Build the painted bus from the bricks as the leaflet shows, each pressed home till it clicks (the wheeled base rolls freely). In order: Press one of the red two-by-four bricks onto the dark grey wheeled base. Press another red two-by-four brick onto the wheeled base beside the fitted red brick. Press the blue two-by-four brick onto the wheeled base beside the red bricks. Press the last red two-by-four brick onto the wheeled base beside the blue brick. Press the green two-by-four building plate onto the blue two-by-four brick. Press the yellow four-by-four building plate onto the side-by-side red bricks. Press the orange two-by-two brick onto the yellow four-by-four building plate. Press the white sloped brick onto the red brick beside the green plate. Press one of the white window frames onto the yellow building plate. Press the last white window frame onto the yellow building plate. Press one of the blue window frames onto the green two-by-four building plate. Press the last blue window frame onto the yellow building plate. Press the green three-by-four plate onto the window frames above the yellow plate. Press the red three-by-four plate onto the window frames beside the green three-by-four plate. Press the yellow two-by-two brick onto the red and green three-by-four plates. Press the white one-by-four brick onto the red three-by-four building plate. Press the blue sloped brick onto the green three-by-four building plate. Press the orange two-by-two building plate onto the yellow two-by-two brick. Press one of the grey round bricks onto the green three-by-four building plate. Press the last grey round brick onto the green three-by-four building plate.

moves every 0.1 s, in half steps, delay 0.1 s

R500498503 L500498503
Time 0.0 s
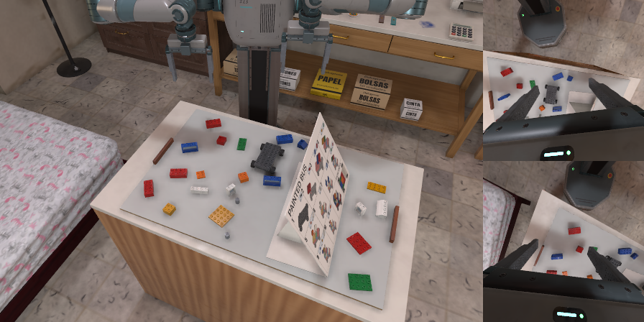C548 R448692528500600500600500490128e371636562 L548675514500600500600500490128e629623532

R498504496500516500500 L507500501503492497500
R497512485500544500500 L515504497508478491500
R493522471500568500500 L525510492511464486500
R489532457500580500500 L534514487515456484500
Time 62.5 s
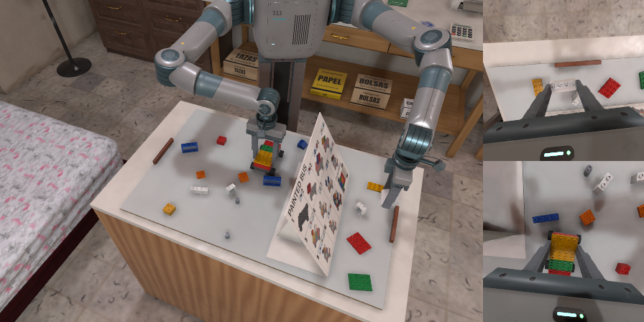C548 R514739468500600499408500540063e436658499 L612734419500600500468500405062e642644495

L498500499
L498502496
hold
hold
L498500499
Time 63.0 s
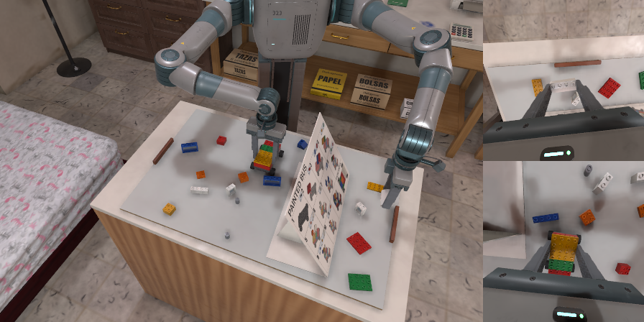C548 R514739468500600499408500540063e436658499 L611734418500600500468500405062e641644495

hold
hold
R499518504
R499502504
R500498503
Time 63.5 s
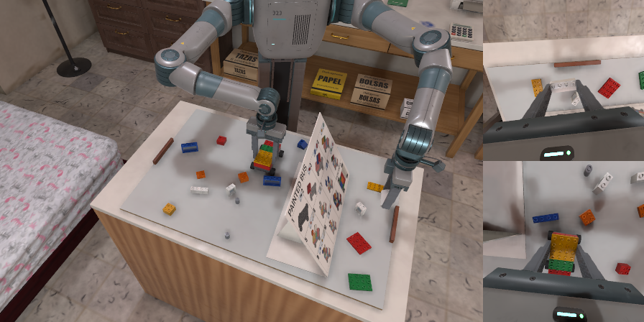C548 R514739468500600499408500540063e436658499 L611734418500600500468500405062e641644495

R502498504503498500510
hold
R501498506
R499496504500500500500
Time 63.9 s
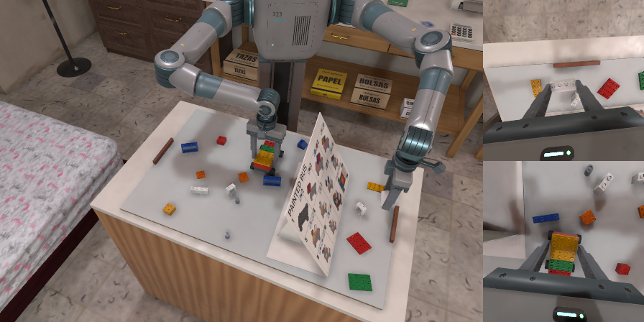C548 R514739468500600500408500539073e436658499 L611734418500600500468500405062e642643495

R499494504
R499472502
R500452500
R500452500
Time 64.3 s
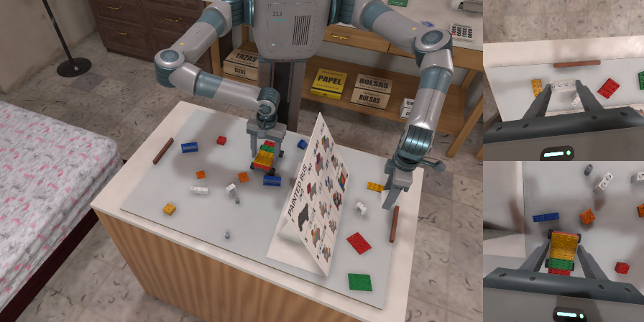C548 R514737468500600500408500539073e436656499 L611734418500600500468500405062e642643495

hold
hold
R500496500
hold
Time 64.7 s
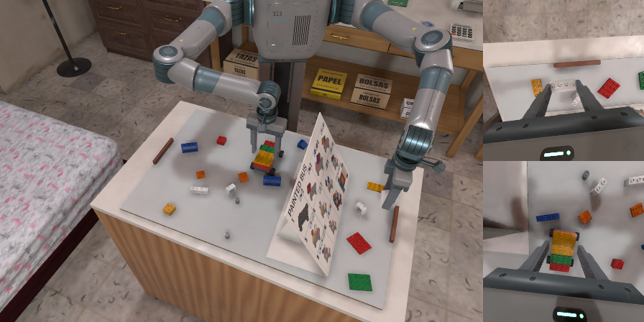C548 R514732468500600500408500539073e436654500 L611734418500600500468500405062e642643495

R500498500500500500464
hold
hold
hold
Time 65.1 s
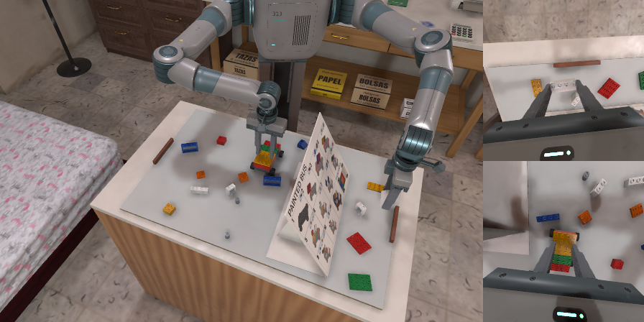C548 R514732468500600500408500539037e436654499 L611734418500600500468500405062e642643495

R500504503
R500510503
R500516503
R499516502
R497518503
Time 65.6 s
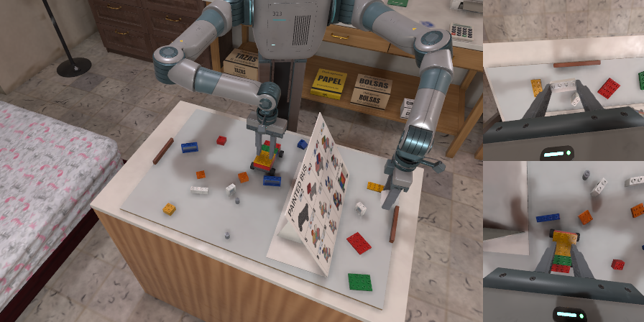C548 R514734468500600500408500539037e436655499 L611734418500600500468500405062e642643495

R499522504
R499526504
R499534504
R497542503
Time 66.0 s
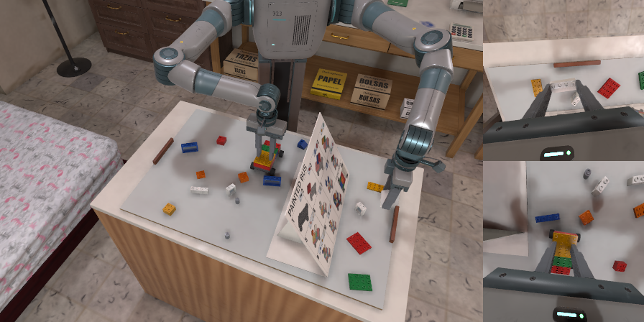C548 R514735468501600499408501539037e435656500 L611734418500600500468500405062e642643495

R499552502
R497556503
hold
R497552503
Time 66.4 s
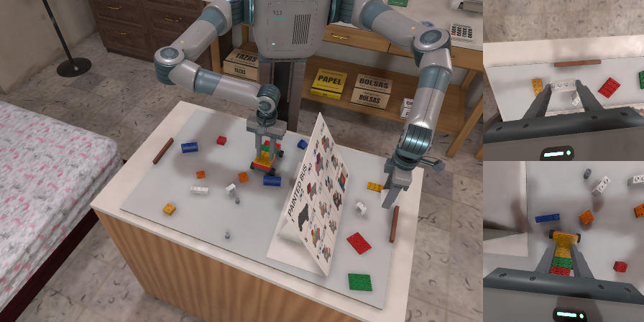C548 R514735468500600499408500539037e436657499 L611734419500600500468499405062e641644495

hold
hold
hold
hold
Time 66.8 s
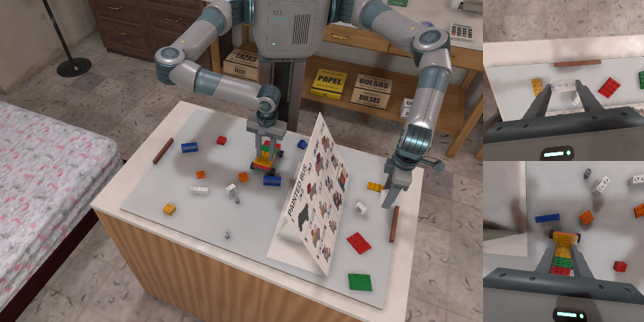C548 R514735468500600500408500539037e436657499 L611734419500600500468499405062e641644495

hold
R499526504
R496502502500504500500e496494502
R481476492500520500500e485480506
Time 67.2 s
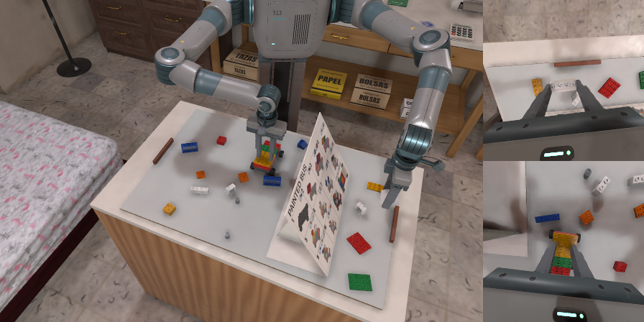C548 R514735468500600500408500539037e436657499 L611734418500600500468500405062e641644495

R461454478500542500500e474470512 Le497500500
R435454462500560500500e464472519
R417472453498570499517e458490523
R411506448500576500500e462510521
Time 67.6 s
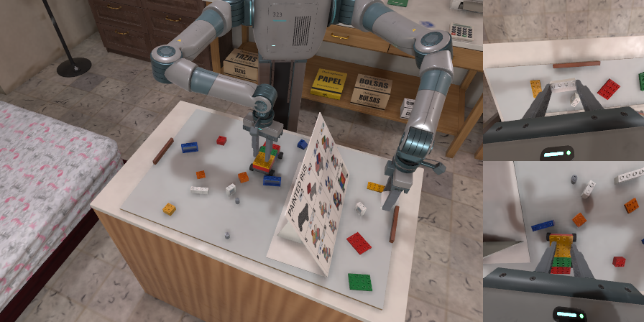C548 R508731463500600500419500559037e431653502 L612734418500600500468500405062e642643495

R420532450500578500500e470520517
R441546462500580500500
R463546475499576502500
R480532489499554502500
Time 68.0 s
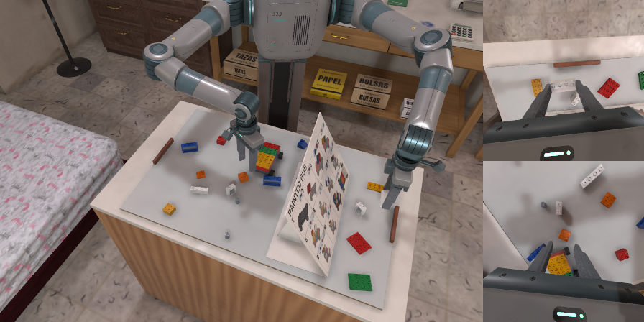C548 R496735456501600501452500587054e426656505 L611734418500600500468500405062e642643495

hold
hold
hold
hold
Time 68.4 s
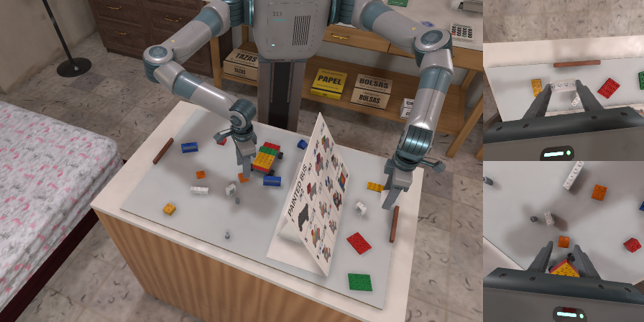C548 R494738455500600500468500595054e426657505 L611734418500600500468500405062e642643495

hold
R500524503
R497548503500498500500
R497556503
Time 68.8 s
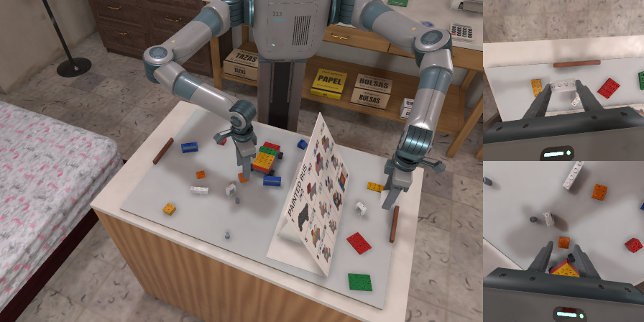C548 R494741455500600500468500595054e426659505 L611734418500600500468500405062e642643495

R497546503
R499530502
R500518503
R500510503
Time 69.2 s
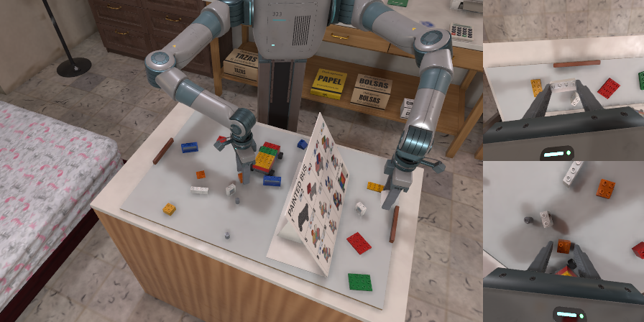C548 R494748455500600500467500594054e427663505 L611734418500600500468500405062e642643495

R500504503498500499460
R499500502500500500460
R499498502500500500467
hold
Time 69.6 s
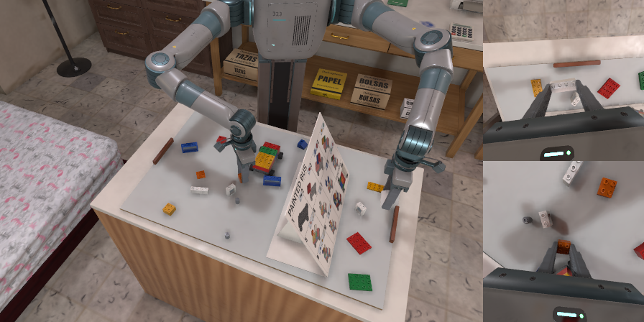C548 R493748455500600500467500594031e427663505 L611734418500600500468500405062e642643495

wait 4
R500494503500498500500
R500472503500492500500
R505442507500480500500
R520412516500460500500
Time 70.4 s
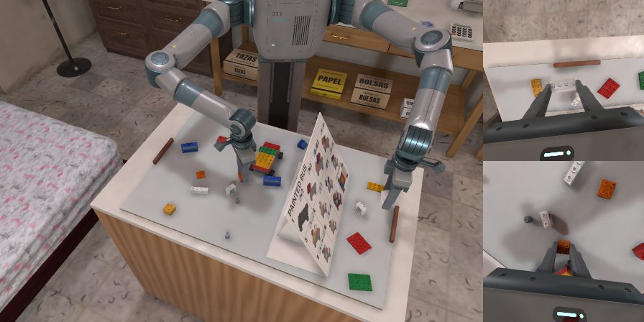C548 R494745455500600500463500593031e426661505 L611734418500600500468500405062e642643495

R540398533500442500500
R565402550500428500500
R582420567500420500500e535458479
R594446575500420500500e547468474
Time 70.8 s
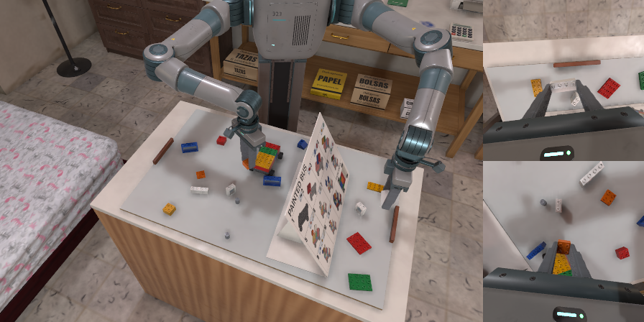C548 R502730461500600500433500574031e429653503 L611734418500600500468500405062e642643495

R593468573500422500500
R571502558502438501500
R542522537500454500500
R519526518501474498500
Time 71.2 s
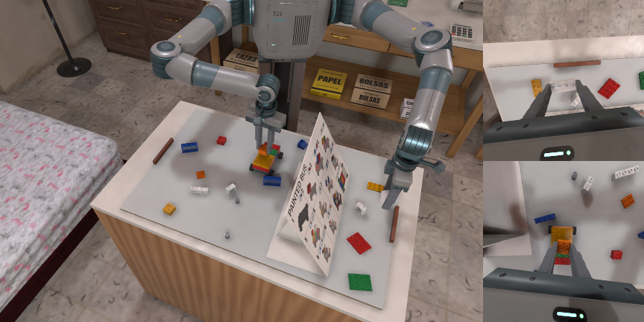C548 R515728470499600500411500545031e435652500 L612734418500600500468500405062e642643495

hold
hold
hold
R500498503
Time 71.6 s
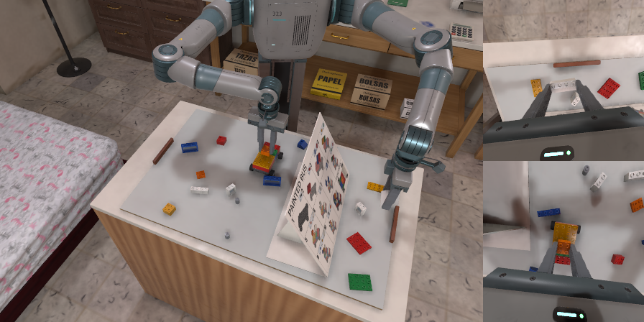C548 R515730471500600500408500540031e436653500 L611734418500600500468500405062e642643495

hold
R499500502
R495502496500502500500
R493504489
R493508489
R495510493499502502500
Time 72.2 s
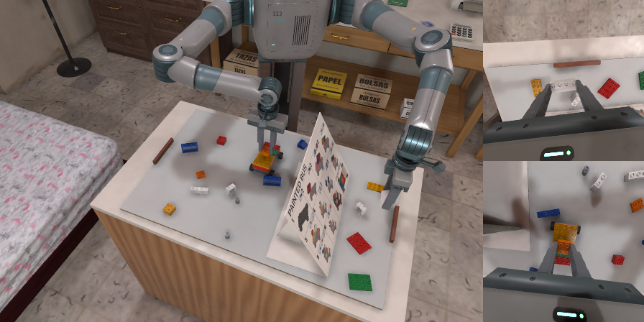C548 R515731470500600500408500540031e435654500 L611734418500600500468500405062e642643495

R497512497
R499510502
R502508501
R504506501
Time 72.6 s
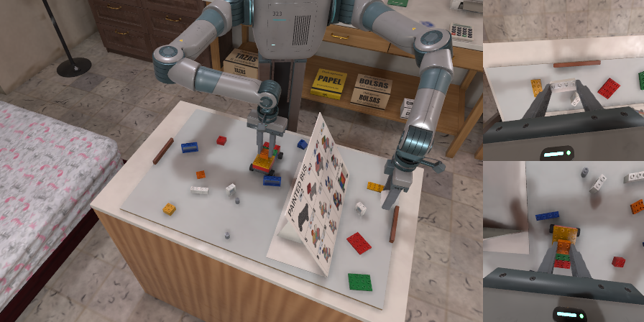C548 R514733469500600500409500541031e436655499 L611734418500600500468500405062e642643495

hold
R502506501
R500514503
R500520503
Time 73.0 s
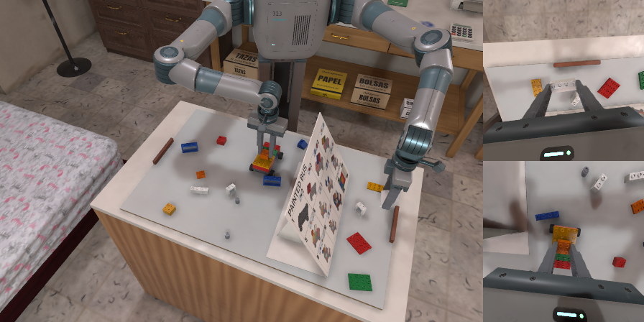C548 R515733469499600500409499541031e436655499 L611734418500600500468500405062e642643495

R500522503
hold
hold
hold
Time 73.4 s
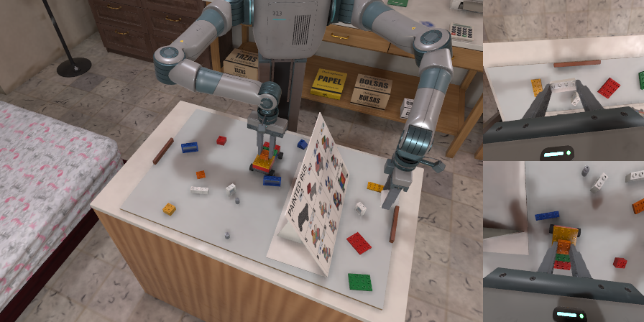C548 R515734469500600500409500541031e436656499 L611734418500600500468500405062e641643495

R499508502 L499470504500502500500
R499500502 L497440510500506500500
L493406525500512500500
R500500503500500500511 L483390546500520500500
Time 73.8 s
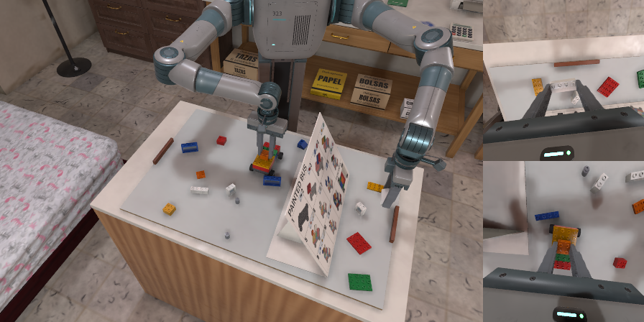C548 R514734469500600500409500541031e436655499 L611729419500600500467500406062e643639496

L473398577500528500500
L463418602500534500500
L455450621503542500500
R500492503 L451476633503548500500
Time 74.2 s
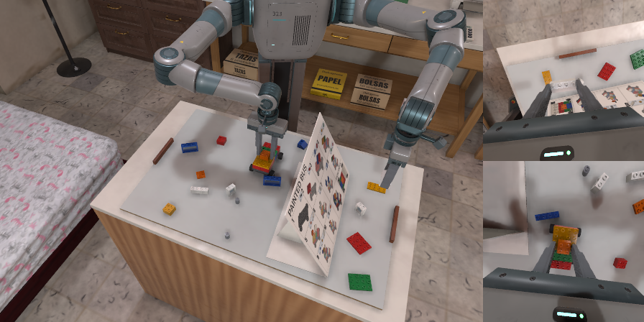C548 R515734469500600500409500541042e436656499 L607714430500600499453499412062e652627503

R497474500500496500500 L447496637503552500500
R491454495500488500500 L446508639502556501500
R467452471500468500500 L446512639502560501500e529488524
R441466446498448499513 L443516639503562500500e520490516
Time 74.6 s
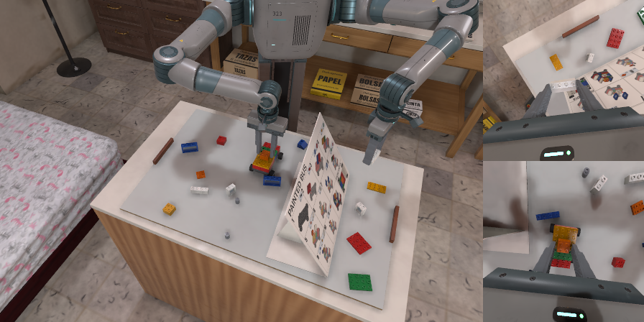C548 R514730469500600500407500537042e435653500 L599713451500600499429499429062e660623509

R419490426500434500500 L435516636503564500500e505492507
R408512417500426500500 L426518628503566500500e489496494
R406526413500424500500 L411520615503568500500e468500479
R406532413500422500500 L398520602502566501500e445500466
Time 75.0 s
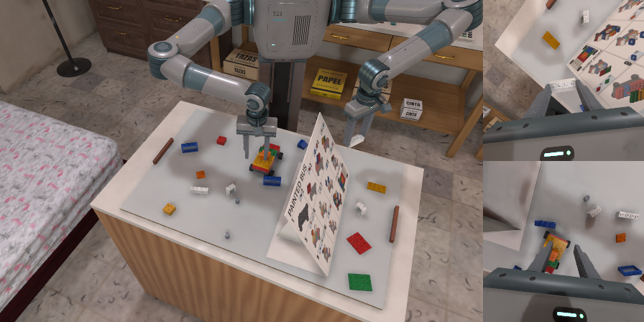C548 R502729457500600500400500502055e430653503 L588716472500600499409500458062e659621510

R411532416497422500500 L385520584502566501500
R417530424497420500500 L374518565502564501500
R433524437497422500500 L364520543502560501500
R448518453499428502500 L359518524502556501500
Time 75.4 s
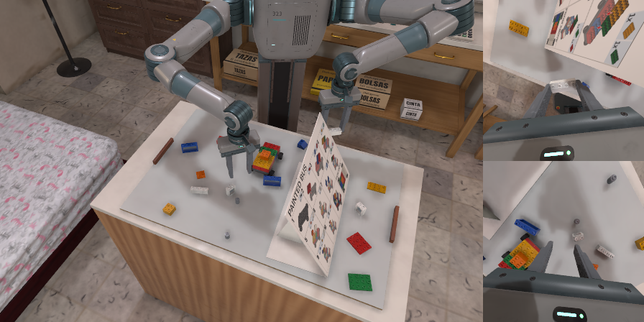C548 R488734444500600500408500460055e428657504 L570719485500600500400500494062e645622502

R467510471499448502500 L357518507502552501500e365520447
L356518499499548502500
R495500496 L357520494499544502500
L359520493499538502500
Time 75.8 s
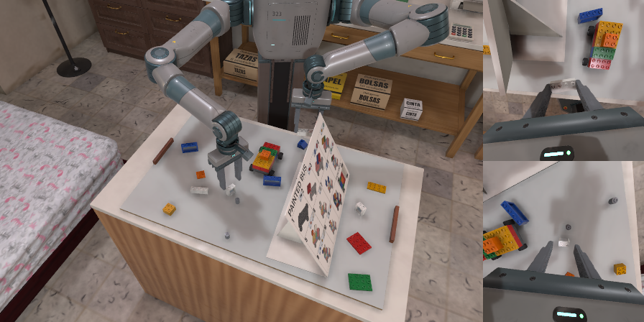C548 R482736438500600500422500437055e428658504 L547723486501600500403500523062e623625494

L364526492499530502500
L377532492499522502500
L410540493499514502500
L446544497
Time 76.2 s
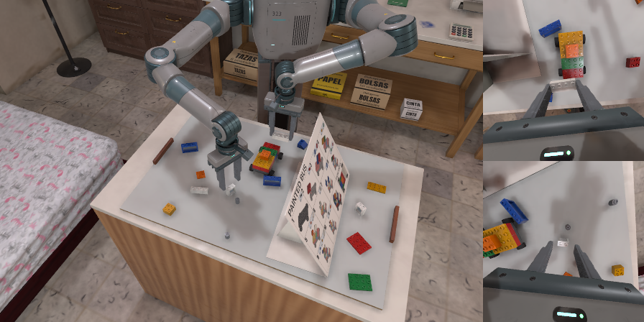C548 R482736438500600500423500436055e428658504 L525727485501600501408501539062e603631490

L477534499
hold
hold
hold
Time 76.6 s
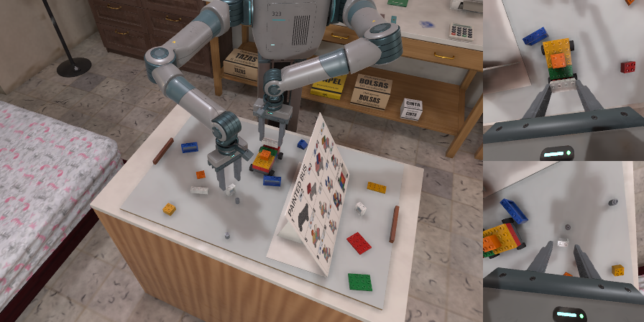C548 R482736438500600500423500436055e428658504 L520732484500600500409500541062e600634489

hold
hold
hold
L505498504
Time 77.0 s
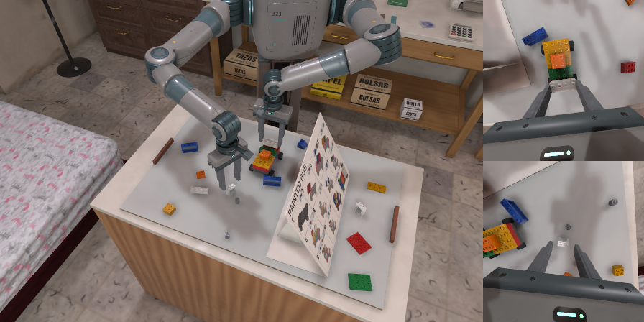C548 R482736438500600500423500436055e428658504 L520733484500600500409500541062e599634489

R503496503
hold
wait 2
R503522503 L503506503
R504544501500498500500 L504514501500502500500
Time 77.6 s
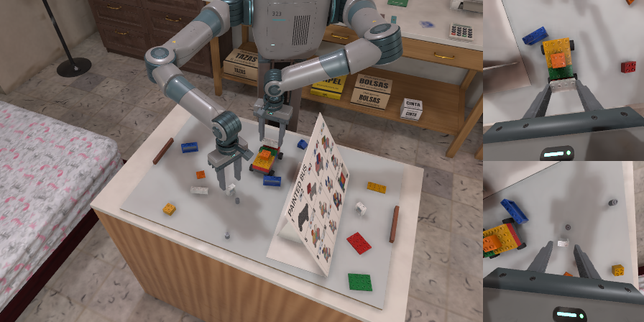C548 R482736438500600500423500436055e428658504 L521733484500600500409500541062e600634489

R503548503 L504516501
R502534501 L503510500
R502518501 L503506500499500502500
R503510503 L502504501
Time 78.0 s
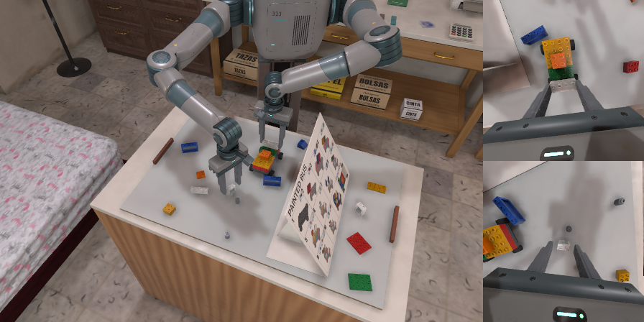C548 R482743438500600500423500436055e429661503 L521735484500600500409500541062e600636489

L504504501
R503502503500500500460 L506504499
R502500501500500500460 L506504499
R502498501500500500460 L503506503
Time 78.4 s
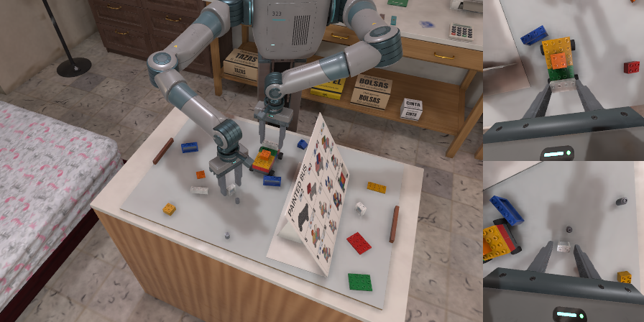C548 R483744438500600500423500436040e429662503 L521736484499600500409500541062e600636489

R502498501500500500469 L503520503
L503532503e487522497
L503534503e490522497
R502496501 Le491518498
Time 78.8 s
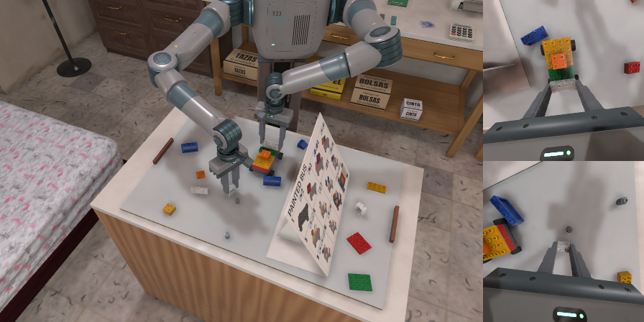C548 R483744438500600500423500436031e430662503 L521736484499600499409500541062e600637489

R500478500e500484500
R494456501
R472436503500504500500
R445430507500506500500 L503528505
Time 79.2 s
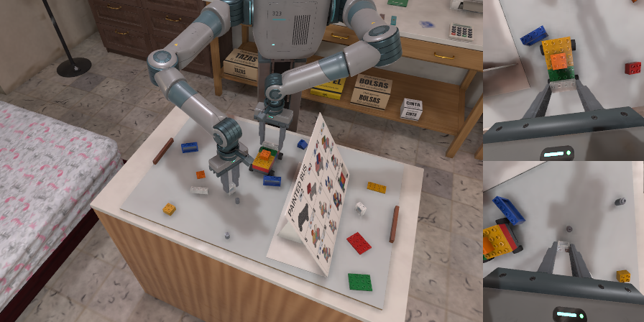C548 R482740439500600500423500436031e428659504 L521736483499600499409500541062e599636489

R418434508500510500500
R401444510500512500500
R399456510500514500500
R406464511500514500500
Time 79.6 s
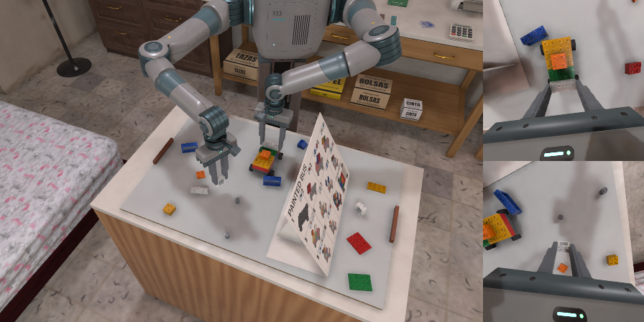C548 R469730440500600499420500440031e419654510 L521736483500600499409500541062e599636489

R423472509502512501500
R441478506502508501500
R463488504
hold
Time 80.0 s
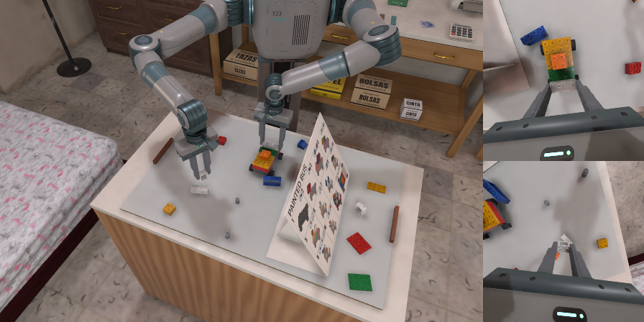C548 R457726441500600500417500445031e413653514 L521736483500600499409500541062e599636489

hold
hold
hold
R502498501
hold
